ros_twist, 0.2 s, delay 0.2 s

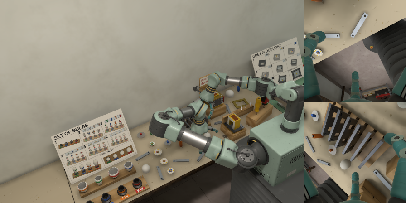R 632 38 109, 1 50 -87, -1 -87 -50, 142, tips 0 -108 130, 60 34 147, -60 35 147. L 389 201 149, 0 0 -100, 0 -100 0, 142, tips 0 112 126, 61 -35 147, -62 -36 147. Base. Camera -520 794 1344, 72 -28 -63, -44 -89 -12

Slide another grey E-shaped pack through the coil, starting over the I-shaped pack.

right_twist: {linear: {x: -0.004, y: -0.004, z: -0.038}, angular: {x: 0.00, y: 0.00, z: 0.00}}
right_gripper: {position: 0.142}
right_thumb: {thumb_x: 0.000, thumb_y: 0.000, thumb_z: 0.000}
right_index: {index_x: 0.000, index_y: 0.000, index_z: 0.000}
right_middle: {middle_x: 0.000, middle_y: 0.000, middle_z: 0.000}
left_twist: {linear: {x: 0.000, y: 0.000, z: 0.000}, angular: {x: 0.00, y: 0.00, z: 0.00}}
left_gripper: {position: 0.142}
left_thumb: {thumb_x: 0.000, thumb_y: 0.000, thumb_z: 0.000}
left_index: {index_x: 0.000, index_y: 0.000, index_z: 0.000}
left_middle: {middle_x: 0.000, middle_y: 0.000, middle_z: 0.000}
cmd_vel: {linear: {x: 0.000, y: 0.000}, angular: {z: 0.00}}
